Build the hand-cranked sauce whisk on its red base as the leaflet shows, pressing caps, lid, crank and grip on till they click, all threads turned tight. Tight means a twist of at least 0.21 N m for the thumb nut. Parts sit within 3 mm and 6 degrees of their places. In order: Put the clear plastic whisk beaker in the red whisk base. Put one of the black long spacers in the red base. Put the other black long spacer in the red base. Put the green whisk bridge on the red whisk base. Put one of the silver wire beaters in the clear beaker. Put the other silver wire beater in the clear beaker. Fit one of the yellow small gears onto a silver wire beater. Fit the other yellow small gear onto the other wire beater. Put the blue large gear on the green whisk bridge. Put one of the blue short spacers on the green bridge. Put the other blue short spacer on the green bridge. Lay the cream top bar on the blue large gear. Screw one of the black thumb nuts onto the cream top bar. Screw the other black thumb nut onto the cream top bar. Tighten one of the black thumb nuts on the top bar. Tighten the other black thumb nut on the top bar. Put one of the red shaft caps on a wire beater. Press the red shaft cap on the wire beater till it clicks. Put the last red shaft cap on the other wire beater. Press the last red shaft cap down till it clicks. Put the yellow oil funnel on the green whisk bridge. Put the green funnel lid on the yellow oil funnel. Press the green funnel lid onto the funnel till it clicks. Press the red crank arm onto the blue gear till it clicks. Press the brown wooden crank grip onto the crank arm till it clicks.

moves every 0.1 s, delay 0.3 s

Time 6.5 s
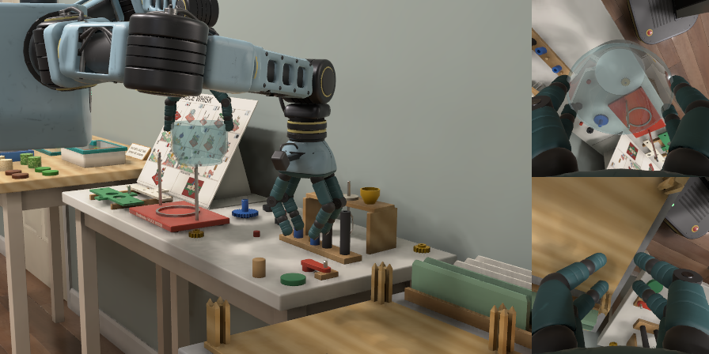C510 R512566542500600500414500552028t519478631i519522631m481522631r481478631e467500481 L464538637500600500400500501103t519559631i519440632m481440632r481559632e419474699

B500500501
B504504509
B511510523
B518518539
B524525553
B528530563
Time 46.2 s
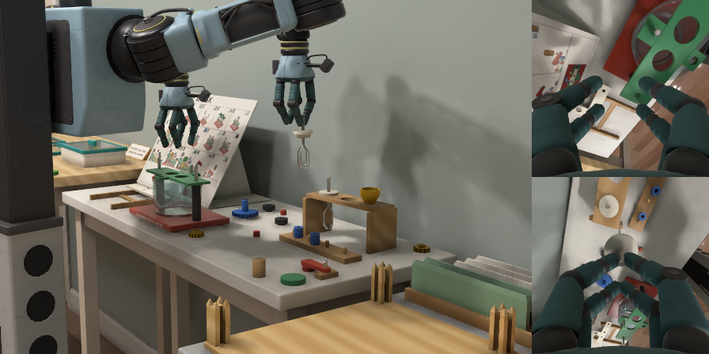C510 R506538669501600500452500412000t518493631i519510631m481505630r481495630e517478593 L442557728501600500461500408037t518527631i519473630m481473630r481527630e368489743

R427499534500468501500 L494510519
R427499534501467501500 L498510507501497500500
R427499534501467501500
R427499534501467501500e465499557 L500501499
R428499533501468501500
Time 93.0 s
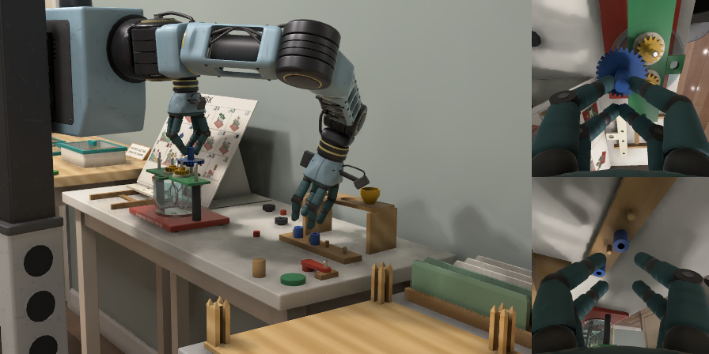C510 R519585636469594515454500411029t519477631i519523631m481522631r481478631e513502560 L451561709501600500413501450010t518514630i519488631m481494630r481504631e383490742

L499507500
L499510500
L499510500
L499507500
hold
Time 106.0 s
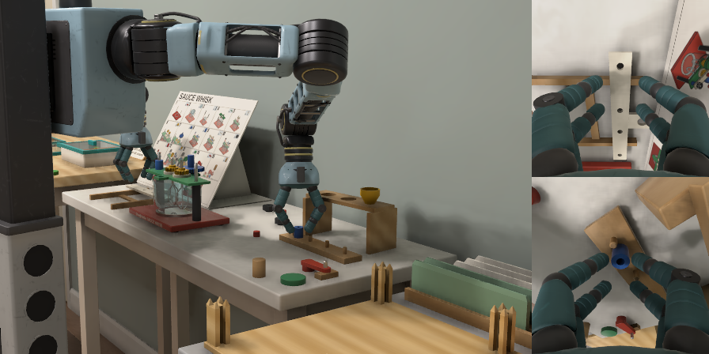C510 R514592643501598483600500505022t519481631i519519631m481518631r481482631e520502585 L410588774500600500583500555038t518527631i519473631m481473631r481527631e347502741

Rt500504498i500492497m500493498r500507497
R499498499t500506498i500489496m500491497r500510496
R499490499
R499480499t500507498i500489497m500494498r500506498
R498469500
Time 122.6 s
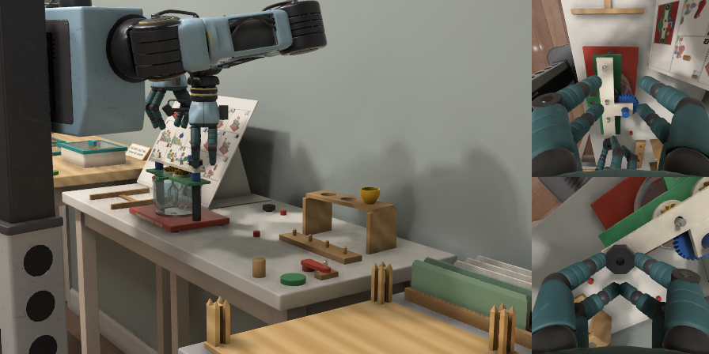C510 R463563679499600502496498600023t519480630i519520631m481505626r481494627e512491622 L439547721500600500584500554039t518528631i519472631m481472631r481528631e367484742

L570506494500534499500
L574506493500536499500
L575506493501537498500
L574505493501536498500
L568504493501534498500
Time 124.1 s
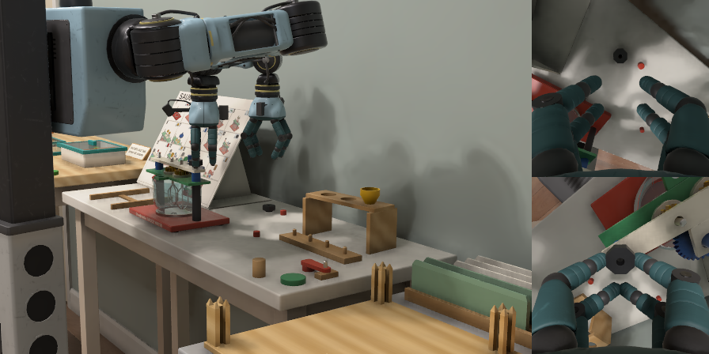C510 R463563679499600502496498600023t519480630i519520631m481505626r481494627e512491622 L498569717499600500592501460039t518528631i519472631m481472631r481528631e423502718

L499537499
L499523499
hold
hold
hold
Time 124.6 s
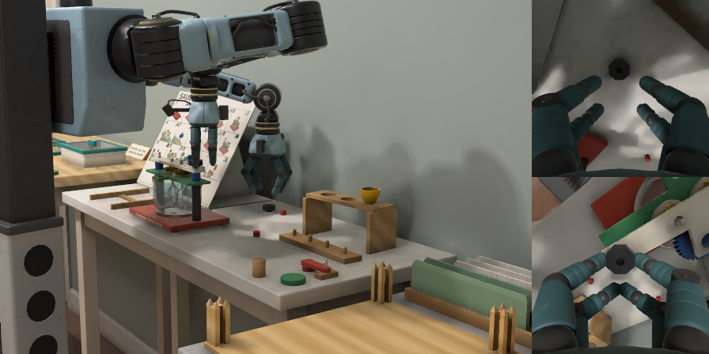C510 R463563679499600502496498600023t519480630i519520631m481505626r481494627e512491622 L498588717499600500592501460039t518528631i519472631m481472631r481528631e424512714

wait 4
L498499500
hold
hold
hold
L498507498
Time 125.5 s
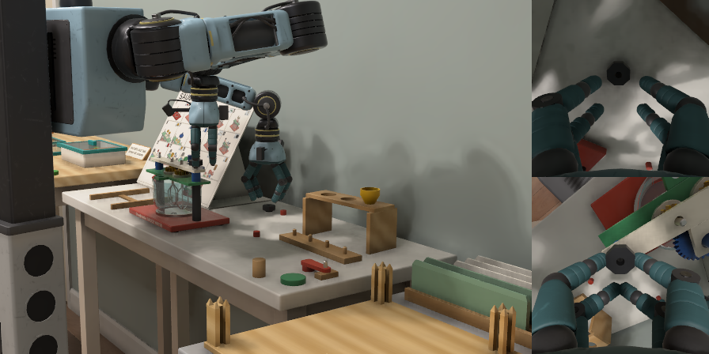C510 R463563679499600502496498600023t519480630i519520631m481505626r481494627e512491622 L498590717500600500592500460039t518528631i519472631m481472631r481528631e424513713

L497516498500499499500
L497520498
L497518499t500494500i500506500m500506500r500494500
L498511499t500498500i500502500m500502500r500497500
Lt500493498i500510498m500510498r500489497
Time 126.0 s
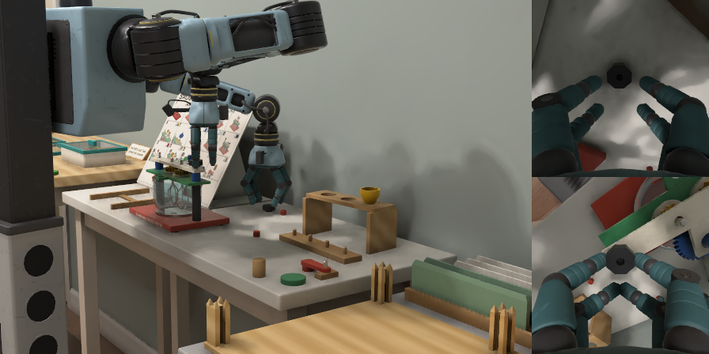C510 R463563679499600502496498600023t519480630i519520631m481505626r481494627e512491622 L497595717500600500592500460039t518528631i519472631m481472631r481528631e424515712

Lt500495500i500504500m500505500r500495500
Li500504500r500495500
Lt500502501i500498501m500503501r500497501
Lt500497499i500505499m500504499r500496499
Lt500491496i500515495m500513495r500488495
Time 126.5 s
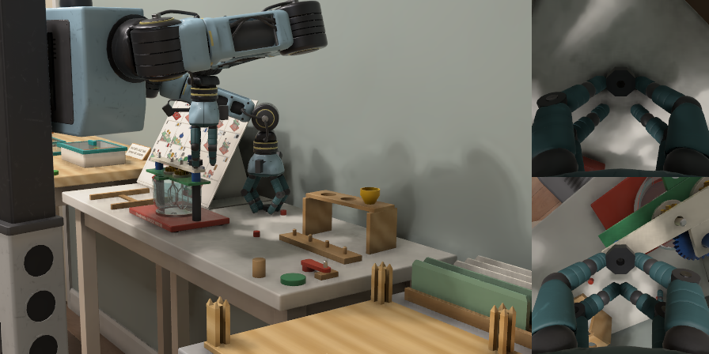C510 R463563679499600502496498600023t519480630i519520631m481505626r481494627e512491622 L497598717500600500592500461027t518521631i519478631m481480631r481520631e425517711

Lt500483494i500524491m500521491r500479491
Lt500483494i500524490m500520491r500480491
Li500525490m500513494r500487494
L499495499m500509496r500491496
L499489499
L499473499
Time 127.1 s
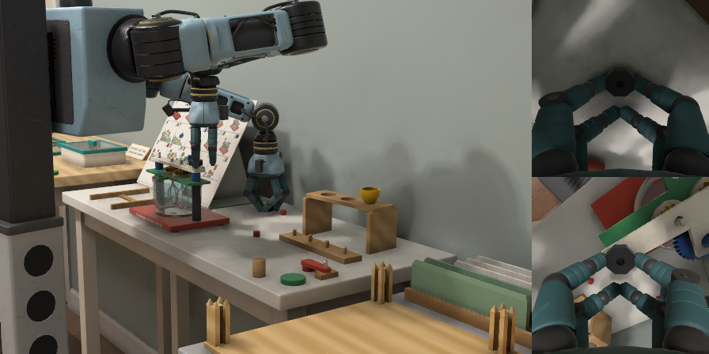C510 R463563679499600502496498600023t519480630i519520631m481505626r481494627e512491622 L497598717500600500592500461023t518519630i519479631m481494626r481506626e425517711

L498455499
L499437500
L498427499e494459515
Rt500515495i500474488 L498422499
L497423499500498501500
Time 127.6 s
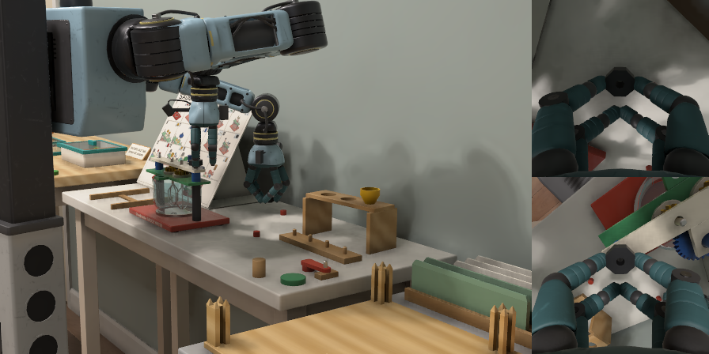C510 R463563679499600502496498600023t519480630i519520631m481505626r481494627e512491622 L497587717501600500592499461023t518519630i519480631m481494626r481506626e423509717

L491436500500493501500
L484452500500484501500
L473472502500469501500
L464486503499456500500
L457495504499447500500
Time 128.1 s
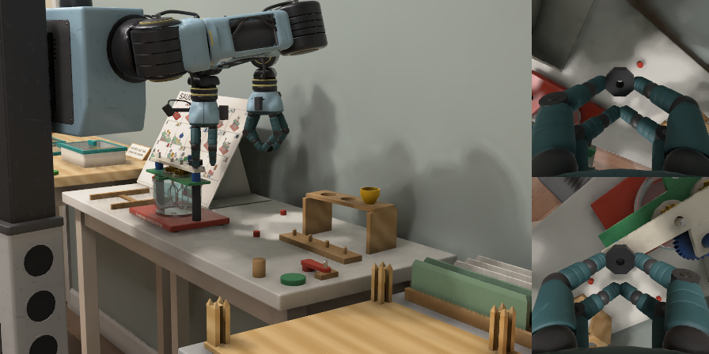C510 R463563679499600502496498600023t519480630i519520631m481505626r481494627e512491622 L496556717501600501594499465023t518519630i519480631m481494626r481506626e418493722

L454499504499444500500
L453500504499443501500e463487521
L453501504499444501500e463488518
L453501504499444501500
L453501504499443501500
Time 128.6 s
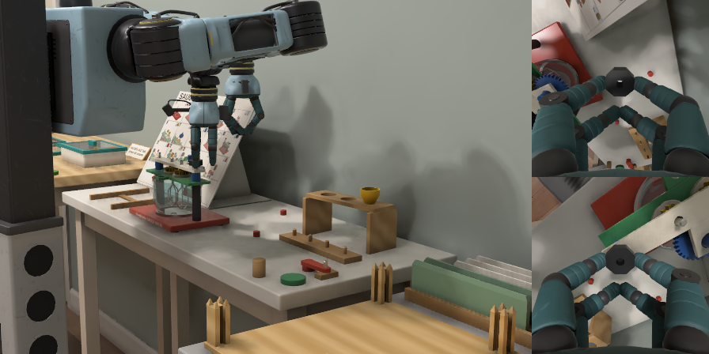C510 R463563679499600502496498600023t519480630i519520631m481505626r481494627e512491622 L482551719501600501597499526023t518519630i519480631m481494626r481506626e406488732

L453501505499443502500
L453501505499443502500
L453501504500443501500
L454502503500445501500
L461505502499454501500e465499504
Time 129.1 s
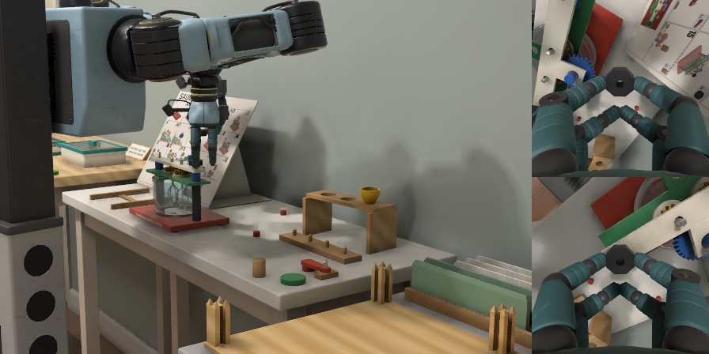C510 R463563679499600502496498600023t519480630i519520631m481505626r481494627e512491622 L459551721501600500535499594023t518519630i519480631m481494626r481506626e384483740

L471510502499465501500
L483514501500479501500
L493516500
L498512499
hold
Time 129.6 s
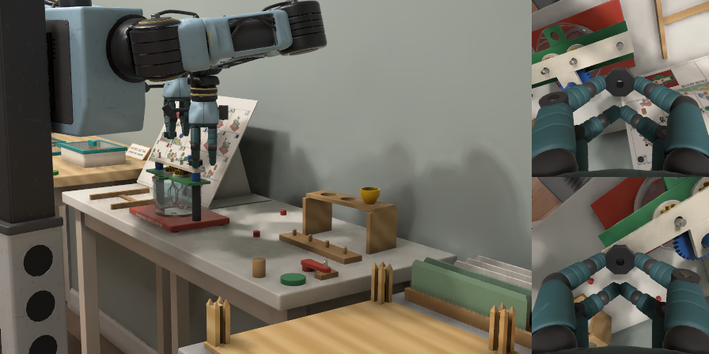C510 R463563679499600502496498600023t519480630i519520631m481505626r481494627e512491622 L443553723500600500469500595023t518519630i519480631m481494626r481506626e370482742

hold
hold
hold
hold
L500500499t500486495i500525489
hold
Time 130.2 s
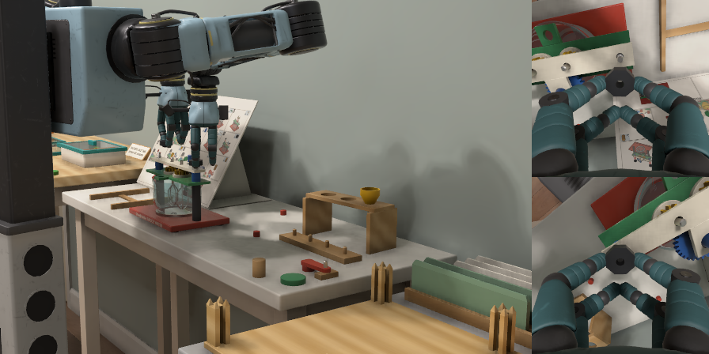C510 R463563679499600502496498600023t519480630i519520631m481505626r481494627e512491622 L441558723499600500462500592023t518519630i519480631m481494626r481506626e370484742

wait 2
L493500496499500500500
L487502493498500500500
L486504493
L490506495498500500500
L495508497
L498508499
L500508499
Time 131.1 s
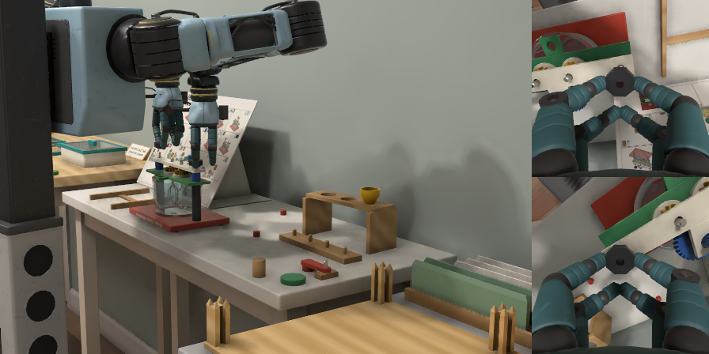C510 R463563679499600502496498600023t519480630i519520631m481505626r481494627e512491622 L438559721500600498462501592023t518519630i519480631m481494626r481506626e367485742

L500507499
L500505499
hold
hold
hold
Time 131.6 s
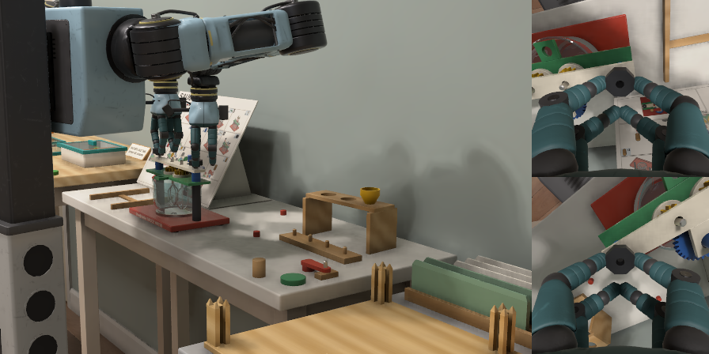C510 R463563679499600502496498600023t519480631i519520631m481505626r481494627e512491622 L437563721499600497462502592023t518519630i519480631m481494626r481506626e367486743

R499500495500522500500 L501499495500522499500
R498500491500544500500 L501499491500544499500e508499499
R496500489500560500500 L500499489500560500500e507499500
R494500489500564500500 L499499488500564500500e507499500
R493500491500565500500 L497499488500565500500e506501500
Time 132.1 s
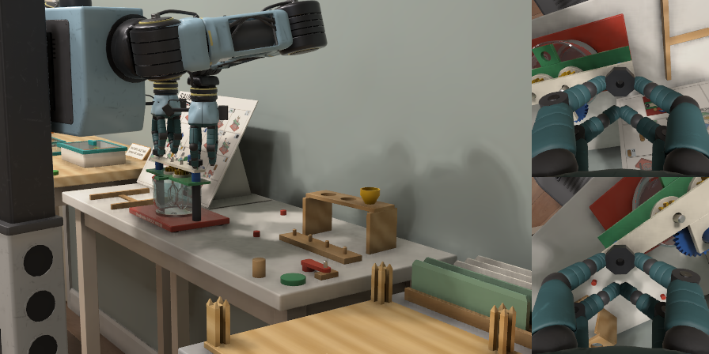C510 R463563678499600502518498598023t519480631i519520631m481505626r481494627e513491621 L437563720500600497483503599023t518519630i519480631m481494626r481506626e367487743

R491500492500565500500 L495499489500565500500e504501500
R490500494500565500500 L493499491500565500500e500501500
R489500496500566500500 L491499492500565500500e497501500
R489500498500566500500 L490499494500565500500e495500500
R489500500500565500500 L489499496500565500500
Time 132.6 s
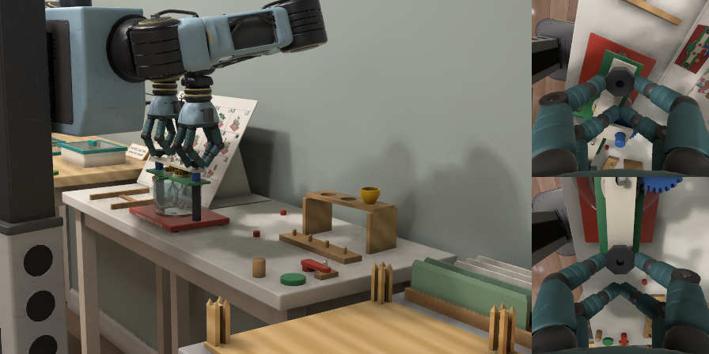C510 R460563675501600502592498539023t519480631i519520631m481505626r481494627e512490622 L436563715497600499574502568023t518519630i519480631m481494626r481506626e369487743

R489500502500565500500 L489499498500565500500
R490500504500565500500 L489499500500565500500
R492499506500565500500e493498511 L490499503500564500500
R493499507500565500500e493496510 L491499504500564500500
R495500508500565500500e493495509 L492499506500565500500
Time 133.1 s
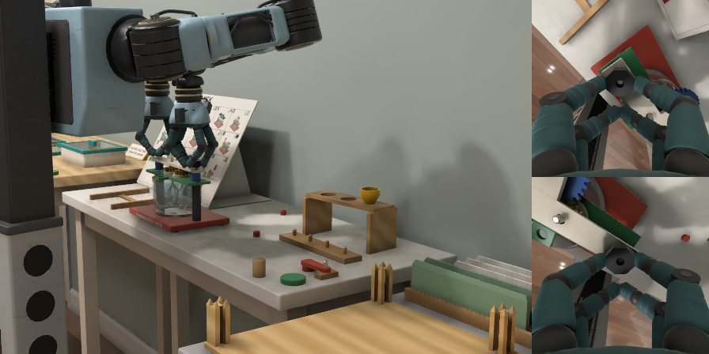C510 R455563675502600500582498442023t519480631i519520631m481505626r481494627e509489626 L431563714498600501597502474023t518519630i519480631m481494626r481506626e365488743

R497500509500565500500e494498508 L494499507500565500500e488501499
R499499509500565500500 L496499508500565500500e489500499
R501499509500565500500 L498499509500565500500e491501499
R503499509500565500500 L500499509500565500500e491502500
R505500508500566500500 L502499509500565500500e495502500
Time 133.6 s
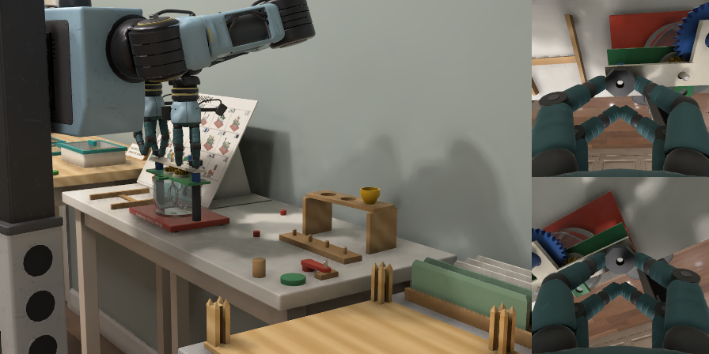C510 R453563679501600498496498400023t519480631i519520631m481505626r481494627e507488630 L428563717500600502531502405023t518519630i519480631m481494626r481506626e359489742

R507499506500565500500 L504499509500565500500e499501500
R508499504500565500500 L506499508500565499500e501500500
R509499502500565500500 L508499506500565499500
R510499501500565500500 L509499505500565499500
R510499499500565500500 L510499503501565500500
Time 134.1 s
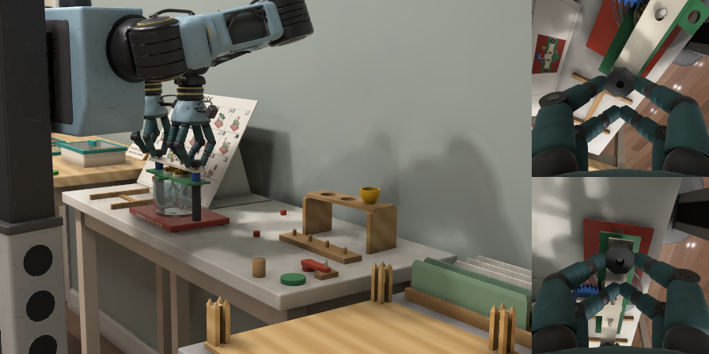C510 R456563683498600498413497450023t519480631i519520631m481505626r481494627e506486630 L429563722502600501437502422023t518520630i519480630m481494626r481506626e356490742

R510499497500562500500 L510499501501561500500
R507499497500543500500 L507499499500543500500e508498501
R503499497500522500500
hold
hold
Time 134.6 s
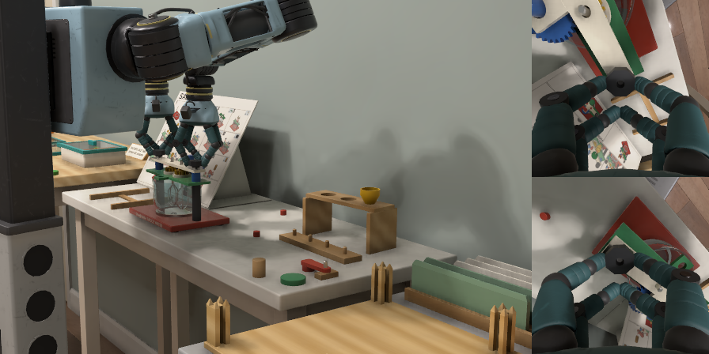C510 R460563684497600500408497540023t519480631i519519631m481505626r481494627e508484627 L433563724502600499400502504023t518520630i519480630m481494626r481506626e359490743

hold
Rt500512496i500480491m500492496r500508496 Lt500489497i500520492m500507497r500493497
Rt500504499i500493498m500497499r500503499 Lt500496499i500507498m500502499r500498499
Rt500499500i500501500m500501500r500499500 Lt500501500i500499500m500499500r500501500
Rt500497500i500503500m500503500r500497500 Lt500503500i500497500m500497500r500503500
Rt500495500i500505500m500505500r500495500 Lt500505500i500495500m500495500r500505500
Rt500492500i500508500m500515503r500486503 L500499499t500507500i500493500m500486503r500514503
Rt500495500i500505500m500516503r500485503 Lt500504500i500495500m500485503r500515503
Rt500499500i500502500m500515503r500487503 Li500498500m500486503r500514503
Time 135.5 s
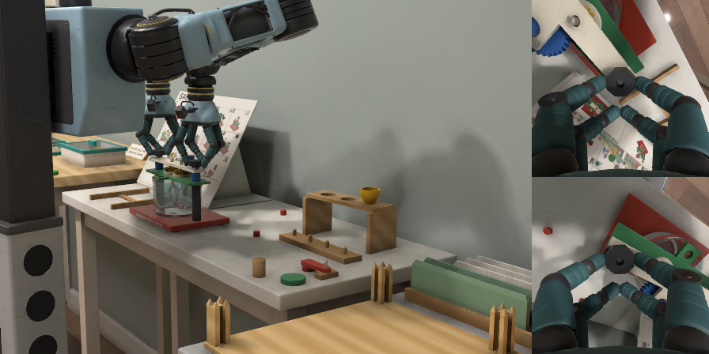C510 R460563683497600500411498545029t519477631i519522631m481507627r481491627e508484627 L433563724502600498400502509029t518523631i519477631m481492627r481508627e360490743

R500500499500496500500r500492502 L499499499501497500500m500491502r500509502
R496500500500477499500m500505501r500495501 L496499498501477500500
R492500501500454500500m500503501 L492499497500454500500m500497501r500503501
R489499500500438500500 L490500495500438500500e492500499
R489499498500433500500 L490500494500433500500e493499499
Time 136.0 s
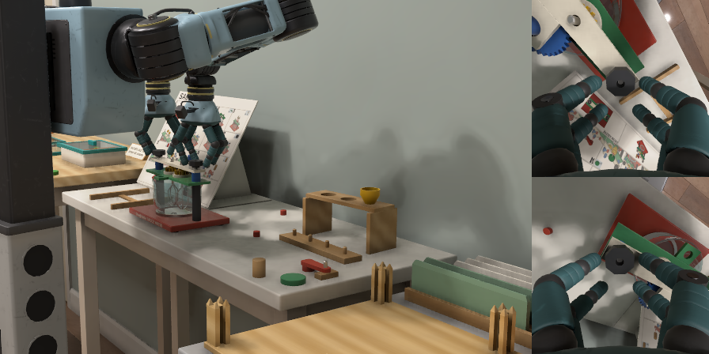C510 R460563683497600500410498544039t519472631i519527631m481524630r481476630e508484627 L433563724502600499400502508039t518527631i519473631m481476630r481524630e360490743

R489500496501432500500 L491499492500432500500e496498499
R490500494501431500500 L493499490500431500500e497499500
R492500491500431500500 L495499489500431500500e502498500
R493500490500431500500 L497500488500431500500e506498500
R495499489500432500500 L499500488500432500500e510497500
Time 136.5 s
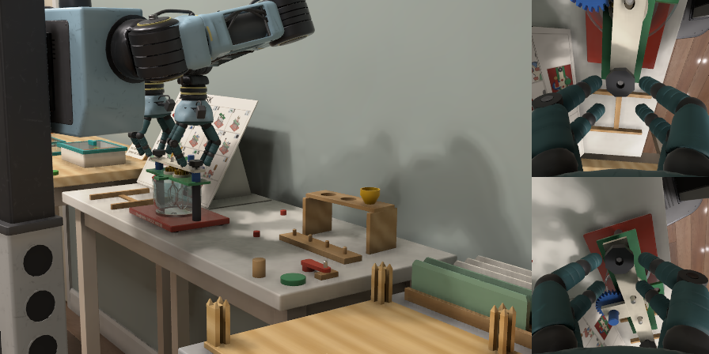C510 R456563683499600498408498461038t519473631i519527631m481527631r481474631e506487630 L429563722502600501429502430038t518527631i519473631m481474631r481526631e357490742

R497499488500432500500 L502499487500432500500
R500499487500432500500 L504499488500431500500
R502500488500431500500e505500493 L506499489500431500500
R504500489500431500500e505499492 L508500491500431500500
R506500490500431500500 L509500493500431500500
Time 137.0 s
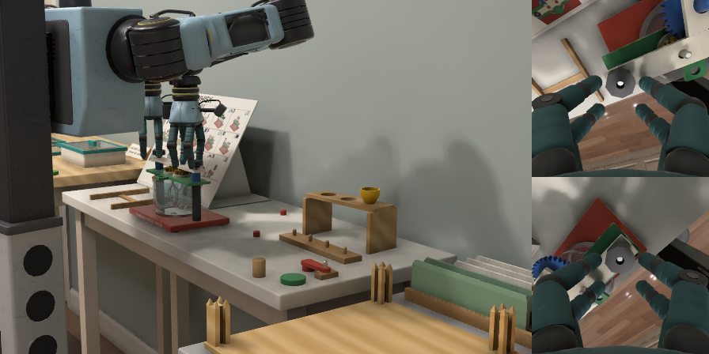C510 R453563679501600498500498400038t519473631i519527631m481527631r481474631e507489630 L428563717500600502536502407038t518527631i519473631m481473631r481526631e360488742

R508500491500432500500 L510500495500431500500e516496500
R509499493500432500500 L511499497500431500500e514496500
R510499495500432500500 L511499499500432500500e514496499
R511500497500431500500 L510499502500432500500e511498499
R511500500500431500500 L509499504500432500500e506499500
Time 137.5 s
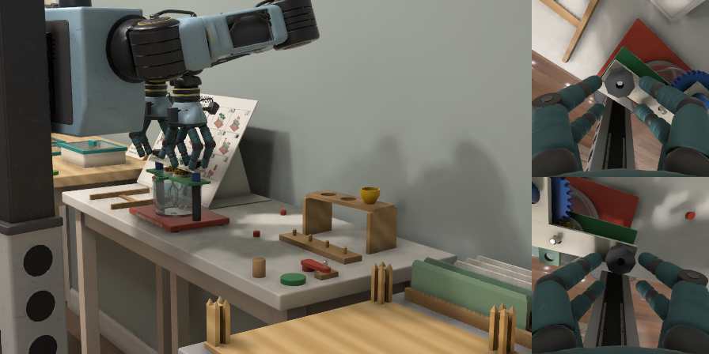C510 R456563675502600500587498451038t519473631i519527631m481527631r481474631e510489625 L432563714498600501599502486038t518527631i519473631m481473631r481526631e366487743

R510500502500431500500 L508499506500431500500e504500500
R509499504500431500500 L506500508500431500500e501499500
R508499506500431500500 L504500509500431500500
R506500508500431500500 L502500510500431500500
R504500509500432500500 L500499510500432500500
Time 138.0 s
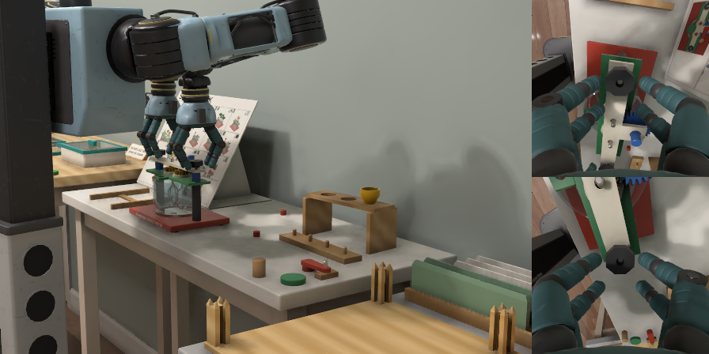C510 R461563675501600502585498552038t519473631i519527631m481527631r481474631e512490621 L437563716498600499561502579038t518527631i519473631m481473631r481526631e369486743

R502500510500432500500 L497499510500432500500e494499499
R500499509500435500500 L496499509501436500500
R499499506500454500500 L496499506501455500500
L498499502500477500500
L499500499
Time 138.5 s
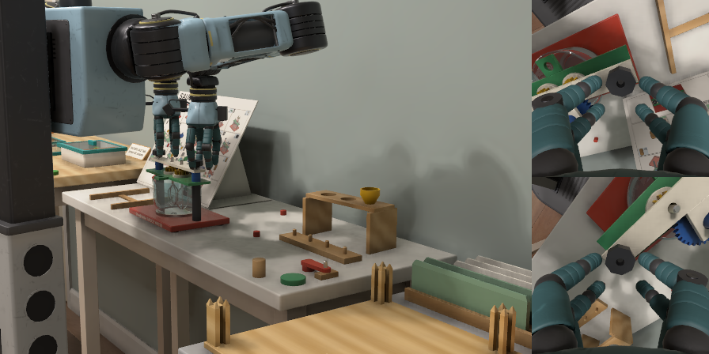C510 R463563679499600502497498600038t519473631i519527631m481527631r481474631e512492622 L437563721500600497461503592038t518527631i519473631m481473631r481526631e366486742

hold
R500500499501500500500
hold
hold
hold
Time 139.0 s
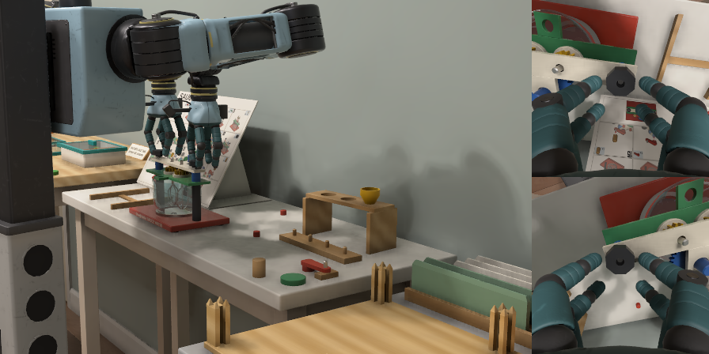C510 R463563681498600501467498594038t519473631i519527631m481527631r481474631e512493623 L436563722501600497435503576038t518527631i519473631m481473631r481526631e365486742

hold
R500500498
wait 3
Rt500506500i500495500m500495500r500505500 Lt500495500i500505500m500505500r500495500
Rt500510500r500509500 Lt500490500i500510500
Rt500505500i500495500m500495500r500504500
Rt500505500i500495500m500495500r500504500 Lt500496500i500504500m500505500r500495500
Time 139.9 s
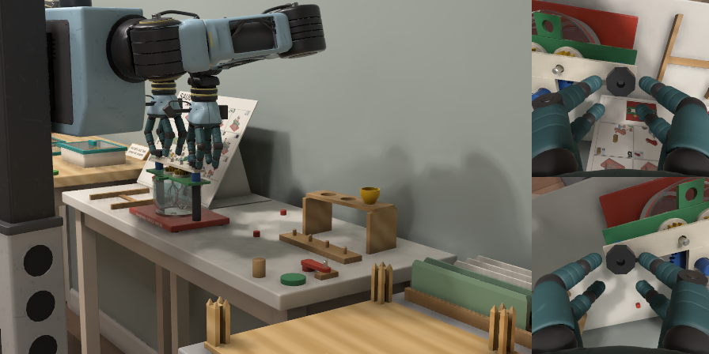C510 R463563681498600502467498594038t519473631i519527631m481527631r481474631e512493622 L436563722501600497435503576038t518527631i519473631m481474631r481526631e365486742

Rt500499500i500495500m500495500r500504500 Lt500502500i500499500m500505500r500495500
Rt500504499i500495499m500495499r500505499 Lt500499500i500501500m500502500r500498500
Rt500510496i500486495m500488495r500513495 Lt500493498i500511497m500507498r500493498
Rt500517493i500478490m500480491r500520491 Lt500486496i500520493m500515494r500485494
R500499498500504500500t500517493i500476489m500481491r500519491 L500499498500504500500t500482493i500526489m500521490r500479490
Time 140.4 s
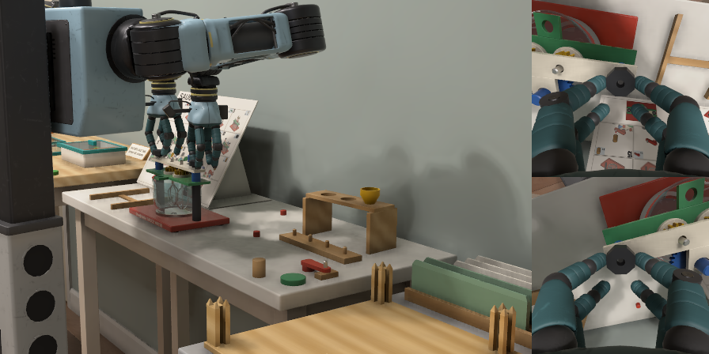C510 R463563681498600502467498594027t519479631i519522632m481519631r481481631e512493622 L436563722501600497436503576028t518522631i519478631m481481631r481519631e365486742

R500499495500524500500t500517494i500475490m500487494r500513494e500497499 L502499495500523500500m500517492
R500499491500546500500m500491496r500509496e501494496 L503499492500546500500t500482493i500526489r500490495
R499499489500562500500 L503499489501562500500
R497499488500567500500i500476490 L502499488501567500500
R495499489500569500500 L500499488500568500500e508499500
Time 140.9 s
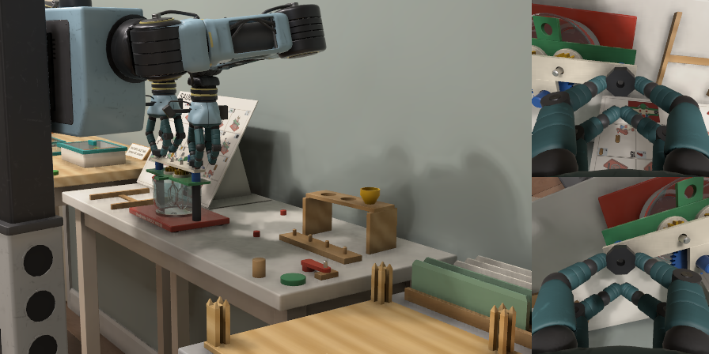C510 R463563680499600502483498598023t518481630i519520631m481506626r481495626e512492622 L437563722500600497448503585023t518520631i519480631m481494626r481506626e366486743

R493499490500569500500 L497499488500568500500e505499500
R492499491500569500500 L495499489500568500500e503499500
R491499493500569500500 L493499490500569500500e500500500
R490499496500569500500 L491499492500569500500
R489499498500569500500 L490499493500569500500
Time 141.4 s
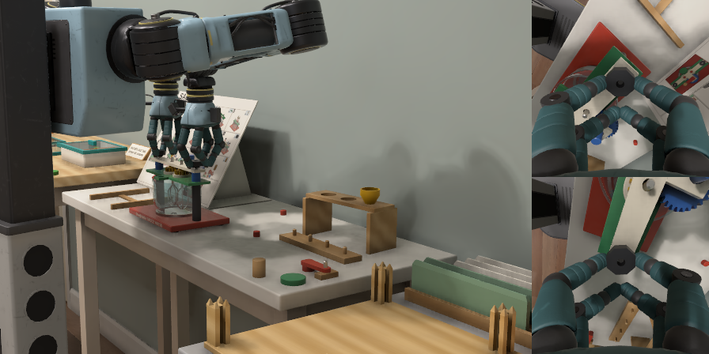C510 R461563675501600502575498566023t518481630i519521631m481506626r481495626e512490621 L437563717498600498546502589023t518520631i519480631m481494626r481506626e369487743

R489499500500569500500e494496510 L489499496500568500500
R490499502500570500500 L489499498500568500500
R491499504500570500500 L489498501500568500500e488502500
R492499506500569500500 L490499503501569500500e487500500
R494499507500569500500 L491499505501569500500e488499499
